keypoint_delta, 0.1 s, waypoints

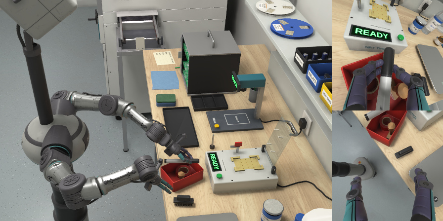R -22 1069 988, 19 89 41, 91 0 -42, 83, tips 0 -50 96, 8 49 97, -8 49 97. L 100 1127 1172, 75 61 -23, -6 -29 -96, 12, tips 0 11 95, 8 -12 97, -8 -12 96. Camera 2121, 0 60 80, 100 -1 0

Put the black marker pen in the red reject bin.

R500500500500500501500499501t500501500i500500500m500499500 L500500500500503511499496488t500489495i500510496m500509497
